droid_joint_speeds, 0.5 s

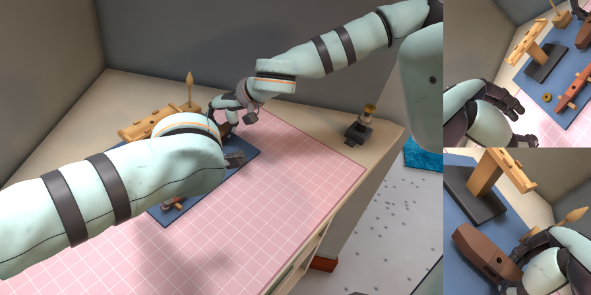R joints 117 62 -113 104 -125 44 -124, 604 -155 45, 0 1 -100, 96 27 0, 21, tips 13 21 104, 20 55 105, 6 55 105. L joints 102 59 -71 129 98 -109 128, 477 87 122, 0 0 -100, -100 1 0, 30, tips 13 -18 104, 18 -60 105, 4 -61 105. Torso joints 157. Camera 168 254 566, 52 -50 -69, -64 -77 7

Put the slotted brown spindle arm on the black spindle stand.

[0.36, -0.04, 0.09, -0.17, 0.58, 0.33, -0.54, 0.92, 0.000, 0.000, 0.000, 0.000, 0.000, 0.000, 0.000, 0.000, 0.000, -0.01, 0.00, 0.00, 0.00, -0.01, 0.01, -0.01, 0.63, 0.000, 0.000, 0.000, 0.000, 0.000, 0.000, 0.000, 0.000, 0.000, 0.000]
